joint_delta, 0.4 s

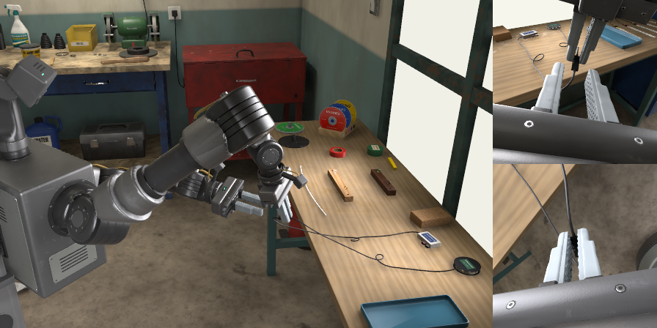R joints -29 136 23 117 -56 10 45, 499 -449 112, 28 -15 -95, -95 -21 -24, 9. L joints 59 -18 -67 77 -19 -23 -139, 485 -377 119, 27 -96 -13, -95 -23 -23, 26. Torso joints 555. Camera -447 -1056 793, 71 56 -43, 61 -79 -1

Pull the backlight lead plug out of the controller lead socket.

R496505513500497511501491 L499496498493504503497500
